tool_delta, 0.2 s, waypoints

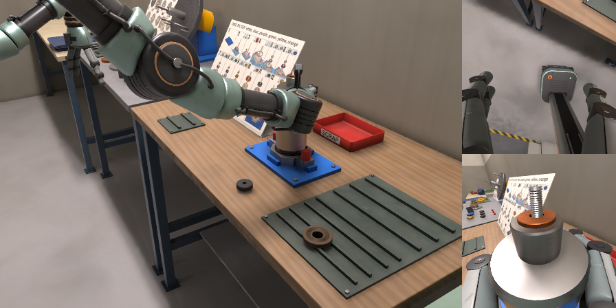R 142 367 999, 5 17 98, 100 1 -5, 44, tips 0 -30 147, 12 32 148, -12 29 148. L -444 371 1195, 0 100 0, 76 0 -64, 126, tips 0 75 145, 12 -74 147, -12 -74 147. Base. Camera 550, -1 48 88, 100 3 0

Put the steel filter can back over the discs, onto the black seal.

R494500500500498500485t500530490i500486499m500485498 L499500500500500500500
